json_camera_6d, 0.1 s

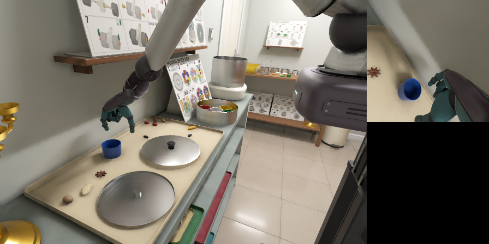R -215 21 693, -2 84 55, -99 -8 9, 50, tips 15 3 124, 15 91 125, 6 44 74, -10 40 66, -21 39 59. Base. Camera 400, 4 -92 -40
{"arm": {"position": [-0.215, 0.021, 0.693], "rotation": [-0.120, 0.543, -0.831, -0.993, -0.081, 0.090], "gripper": 0.050, "thumb": [0.015, 0.003, 0.124], "index": [0.015, 0.091, 0.125], "middle": [0.006, 0.044, 0.074], "ring": [-0.010, 0.040, 0.066], "little": [-0.021, 0.039, 0.059]}, "base": [0.000, 0.000, 0.000]}

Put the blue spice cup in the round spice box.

{"arm": {"position": [-0.231, 0.026, 0.679], "rotation": [-0.094, 0.546, -0.832, -0.995, -0.075, 0.063], "gripper": 0.050, "thumb": [0.015, 0.002, 0.124], "index": [0.015, 0.091, 0.125], "middle": [0.006, 0.044, 0.074], "ring": [-0.010, 0.040, 0.066], "little": [-0.022, 0.040, 0.059]}, "base": [0.000, 0.000, 0.000]}
